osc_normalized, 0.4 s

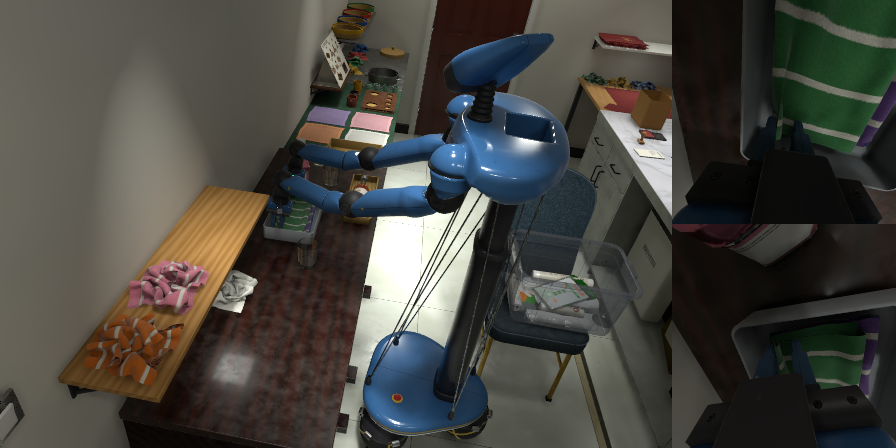R 745 -250 42, 10 2 -99, -98 -15 -11, 24. L 706 7 41, 10 1 -99, -98 -14 -10, 24. Base. Camera 76 1583 1247, 19 -80 -57, -96 -29 7

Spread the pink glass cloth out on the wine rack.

[0.043, 0.004, 0.038, 0.014, -0.034, 0.000, 0.50, 0.045, 0.005, 0.039, 0.014, -0.048, 0.001, 0.50, 0.000, 0.000, 0.000]
